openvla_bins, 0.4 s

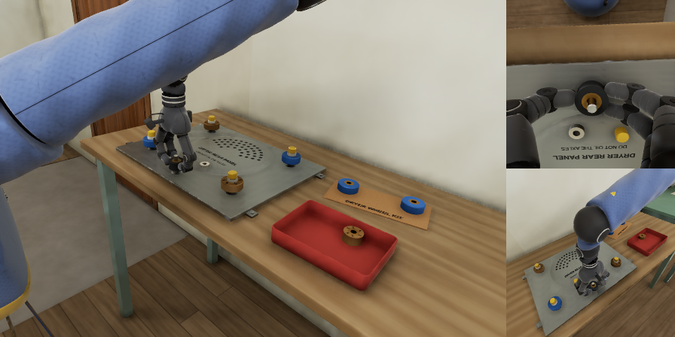R -215 -8 988, -6 89 45, -66 -38 65, 36, tips 0 -30 159, 15 28 160, -15 28 160. Base. Camera 466, 6 -89 -45

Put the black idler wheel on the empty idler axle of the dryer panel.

129 126 127 128 128 128 76 128 125 128 128 132 128 128 131 128 128 128 128
